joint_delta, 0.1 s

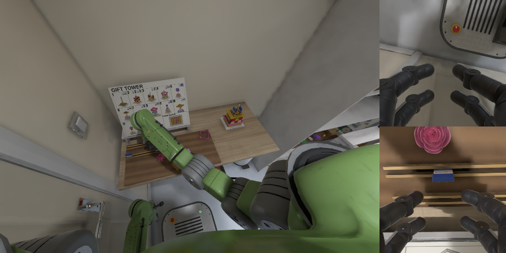R joints -36 11 49 49 130 125 80, 525 92 964, 17 -1 -98, 0 100 -1, 44, tips 18 -30 147, 18 30 147, -18 30 147, -18 -30 147. L joints -4 -32 -5 109 24 -85 40, 196 192 690, 0 0 -100, -98 -20 0, 21, tips 18 18 146, 18 -18 147, -18 -18 147, -18 18 147. Torso joints 784. Base. Head -14 53. Camera 104 -15 1622, 58 -14 -80, -24 -97 0

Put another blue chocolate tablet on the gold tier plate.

R499501482506516479518500t500500500i500500500m500500500r500500500 L500500500500500500500501t500500500i500500500m500500500r500500500 B500500500
